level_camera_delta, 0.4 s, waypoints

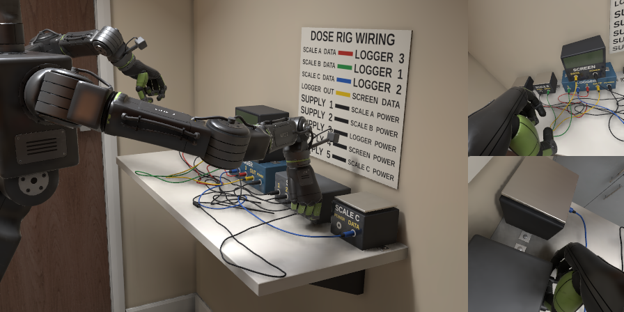R 191 480 1259, 0 90 44, 27 43 -86, 0, tips 13 37 105, 18 56 109, 7 45 63, -10 42 56, -22 41 51. L -229 238 1521, 23 97 -6, -55 7 -83, 10, tips 17 -29 106, 17 -65 108, 6 -43 74, -10 -40 66, -21 -39 59. Base. Camera 504, 0 25 97, 100 -1 0

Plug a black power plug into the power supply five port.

R502500501503490495501t508523483i506475480m500499501r499500501l500500500 L502501501500500500500t499501499i500500500m500500500r500500500l500500500 B500500501
